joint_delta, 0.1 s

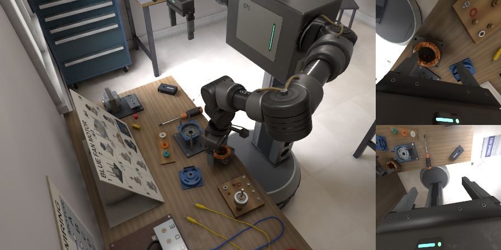R joints 155 21 -120 129 -48 45 -161, 356 -149 375, 0 0 -100, 0 -100 0, 110. L joints 98 27 -114 121 -69 -4 117, 434 190 71, 0 0 -100, 90 44 0, 95. Torso joints 700. Base. Camera 819 681 895, -33 -59 -74, -85 53 -5

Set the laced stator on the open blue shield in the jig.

R502501500499499503499500 L511492492520507499524500 T498 B500500500
